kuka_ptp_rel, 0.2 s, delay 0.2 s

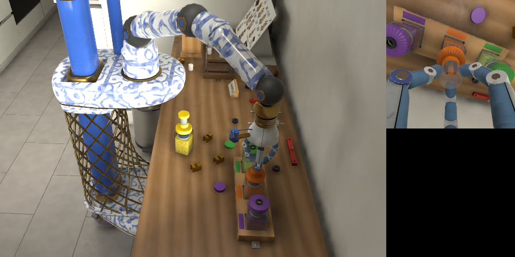R joints 44 59 -5 52 5 68 -129, 491 -453 170, 1 -1 -100, 16 99 -1, 25, tips 0 -22 145, 19 11 145, -15 9 145. Torso joints 581. Base. Camera 339 -1257 943, -4 77 -63, 100 7 1

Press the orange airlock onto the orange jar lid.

PTP_REL {A1 -0.01, A2 -0.30, A3 0.01, A4 0.15, A5 -0.03, A6 0.13, A7 0.01}
GRIP(35.2)
SET_thumb({thumb_x 0.0, thumb_y 1.1, thumb_z -1.6})
SET_index({index_x -1.5, index_y 0.0, index_z -3.2})
SET_middle({middle_x 1.6, middle_y -0.5, middle_z -4.1})
